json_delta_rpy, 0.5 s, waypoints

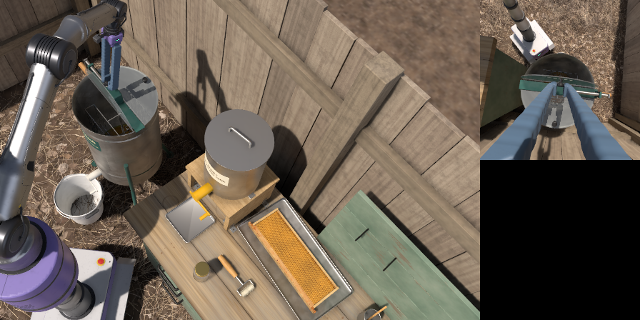R 859 -124 1103, -14 15 -98, 70 71 1, 23. Camera -337 -641 2837, 45 -6 -89, 9 -99 11

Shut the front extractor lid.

{"arm": {"position": {"x": -60.6, "y": 61.2, "z": -20.9}, "rotation": {"roll": -3.4, "pitch": -3.3, "yaw": -0.1}, "grip": 0.11}}
